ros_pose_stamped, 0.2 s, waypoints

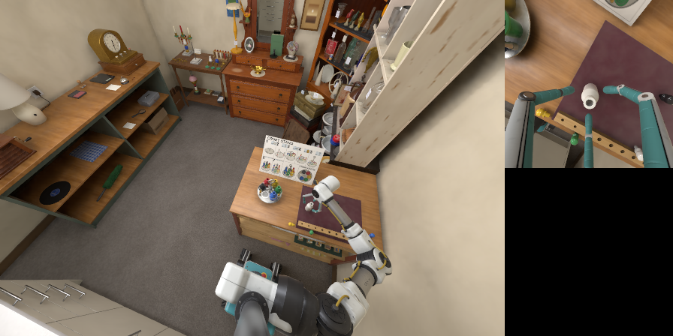R 570 -187 890, 0 5 -100, 7 -100 -5, 67, tips 0 -40 199, 34 20 200, -35 20 200. Base. Camera 47 19 1957, 51 20 -84, 37 -93 0
pose: {position: {x: 0.5702, y: -0.1875, z: 0.8900}, orientation: {x: -0.999, y: -0.037, z: -0.002, w: 0.024}}
gripper: {position: 0.0670}
thumb: {thumb_x: 0.0000, thumb_y: -0.0399, thumb_z: 0.1995}
index: {index_x: 0.0345, index_y: 0.0199, index_z: 0.2000}
middle: {middle_x: -0.0348, middle_y: 0.0198, middle_z: 0.1997}
base: {forward: 0.0000, left: 0.0000, turn_left: 0.000}

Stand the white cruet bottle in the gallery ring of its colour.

pose: {position: {x: 0.5705, y: -0.1892, z: 0.8908}, orientation: {x: -0.999, y: -0.040, z: 0.001, w: 0.001}}
gripper: {position: 0.0673}
thumb: {thumb_x: 0.0000, thumb_y: -0.0403, thumb_z: 0.1994}
index: {index_x: 0.0339, index_y: 0.0193, index_z: 0.2001}
middle: {middle_x: -0.0349, middle_y: 0.0199, middle_z: 0.1997}
base: {forward: 0.0001, left: -0.0002, turn_left: 0.000}
